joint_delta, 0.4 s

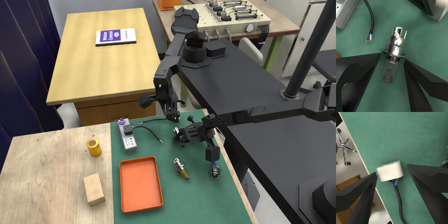R joints 49 43 58 13 86 68, 369 -52 30, -25 5 -97, 35 94 -4, 48. L joints 54 22 108 -33 12 177, 393 58 20, 47 -45 -76, -88 -18 -45, 38. Camera 654 539 716, -28 -65 -71, -92 39 0

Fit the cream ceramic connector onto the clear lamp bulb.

R465558423589575455500 L500500500500500500501
